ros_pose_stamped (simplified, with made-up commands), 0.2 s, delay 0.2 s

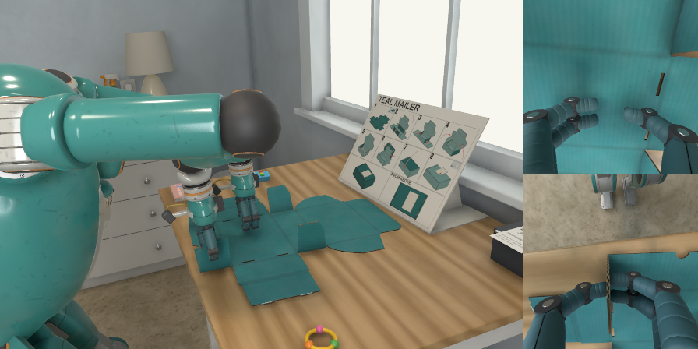R 339 -106 37, 8 -1 -100, 8 100 0, 0, tips 0 -10 129, 12 5 130, -12 5 130. L 467 43 14, 1 1 -100, 6 100 1, 29, tips 0 24 130, 12 -23 131, -12 -23 131. Base. Camera 179 -933 524, 31 89 -34, 93 -35 -7
right_pose: {position: {x: 0.3387, y: -0.1057, z: 0.0365}, orientation: {x: 0.037, y: 0.998, z: -0.002, w: 0.040}}
right_gripper: {position: 0.0000}
right_thumb: {thumb_x: 0.0000, thumb_y: -0.0100, thumb_z: 0.1286}
right_index: {index_x: 0.0115, index_y: 0.0050, index_z: 0.1302}
right_middle: {middle_x: -0.0115, middle_y: 0.0048, middle_z: 0.1299}
left_pose: {position: {x: 0.4668, y: 0.0431, z: 0.0141}, orientation: {x: 0.031, y: 0.999, z: 0.004, w: 0.006}}
left_gripper: {position: 0.0293}
left_thumb: {thumb_x: 0.0000, thumb_y: 0.0237, thumb_z: 0.1300}
left_index: {index_x: 0.0115, index_y: -0.0228, index_z: 0.1306}
left_middle: {middle_x: -0.0115, middle_y: -0.0227, middle_z: 0.1311}
base: {forward: 0.0000, left: 0.0000, turn_left: 0.000}

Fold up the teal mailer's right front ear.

right_pose: {position: {x: 0.3418, y: -0.1156, z: 0.0361}, orientation: {x: 0.003, y: 0.999, z: 0.000, w: 0.040}}
right_thumb: {thumb_x: 0.0000, thumb_y: 0.0008, thumb_z: 0.1215}
right_index: {index_x: 0.0115, index_y: -0.0038, index_z: 0.1247}
right_middle: {middle_x: -0.0115, middle_y: -0.0034, middle_z: 0.1246}
left_pose: {position: {x: 0.4591, y: 0.0414, z: 0.0126}, orientation: {x: -0.002, y: 1.000, z: 0.002, w: 0.002}}
left_gripper: {position: 0.0290}
left_thumb: {thumb_x: 0.0000, thumb_y: 0.0240, thumb_z: 0.1300}
left_index: {index_x: 0.0115, index_y: -0.0225, index_z: 0.1304}
left_middle: {middle_x: -0.0115, middle_y: -0.0228, middle_z: 0.1313}
